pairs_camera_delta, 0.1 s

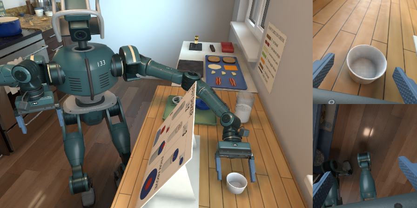R -402 78 812, -1 86 52, -93 18 -31, 110. L 270 249 774, -6 87 -48, -100 -4 6, 100. Base. Camera 643, 1 -86 -52

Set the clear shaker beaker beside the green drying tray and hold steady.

R: position x=+0 y=+0 z=+0 | L: position x=+6 y=-37 z=+13 rotation rx=-0.2 ry=-0.2 rz=-0.2 | base forward=+0 left=+0 turn_left=+0.0
